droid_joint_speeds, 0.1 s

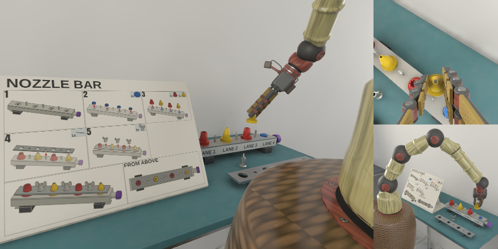R joints 41 27 26 86 47 49 61, 608 -292 158, 39 39 -83, 70 -72 0, 24. Torso joints 282. Base. Camera 0 247 289, 89 -37 -25, -37 -93 6

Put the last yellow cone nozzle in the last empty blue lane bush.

[0.27, 0.15, 0.06, -0.10, 0.18, -0.12, -0.08, 0.89, 0.000, 0.000, 0.000, 0.00]
